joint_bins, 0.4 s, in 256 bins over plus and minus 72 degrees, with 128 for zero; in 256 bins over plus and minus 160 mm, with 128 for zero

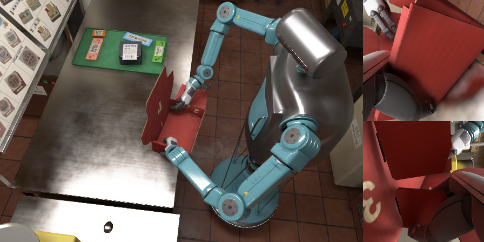R joints 85 42 -133 103 126 26 -93, 485 -128 888, 68 9 -73, 6 98 18, 17, tips 15 31 125, 21 63 126, 4 62 125. L joints 46 40 -65 93 69 -36 -65, 508 125 878, 53 -3 -85, 5 100 0, 6, tips 14 -37 123, 21 -57 124, 4 -59 125. Torso joints 383. Base. Camera 407 751 2115, 2 -54 -84, -99 -11 4

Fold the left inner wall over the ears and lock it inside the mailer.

141 117 116 132 165 132 120 44 128 128 128 128 128 128 128 128 128 128 128 128 128 128 128 128 1 128 126 127 128 128 128 128 128 128 128 128 128 128
